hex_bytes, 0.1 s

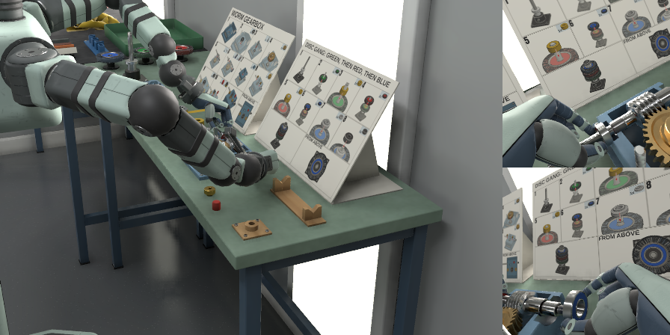R 9 648 1457, -38 41 83, 91 1 41, 22, tips 13 16 104, 12 63 105, 6 38 52, -9 36 47. L -70 646 1619, 20 86 -46, -92 0 -40, 6, tips 15 -26 104, 13 -53 106, 6 -37 62, -8 -34 56. Base. Camera 695, 0 42 91, 100 -1 0

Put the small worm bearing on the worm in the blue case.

8037FF803800800800EB680080080080080080080080080080080080080B7FE805800800800ED47E87FD80D80281A803800800800800800800800800800
